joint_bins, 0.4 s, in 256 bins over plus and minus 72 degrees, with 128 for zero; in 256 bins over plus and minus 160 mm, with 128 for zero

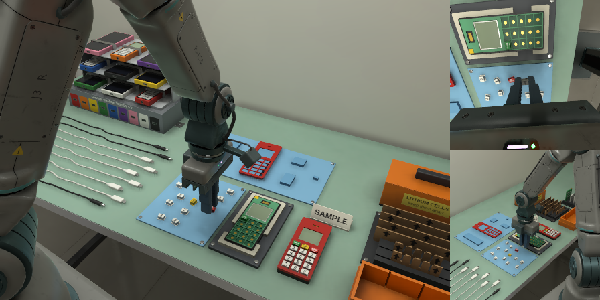R joints 38 21 31 131 -20 32 -90, 419 -69 52, 0 0 -100, -99 -14 0, 12. Torso joints 481. Base. Camera -50 -434 588, 67 47 -57, 58 -82 0

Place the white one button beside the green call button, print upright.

118 128 109 123 141 129 181 24 128 128 128 128
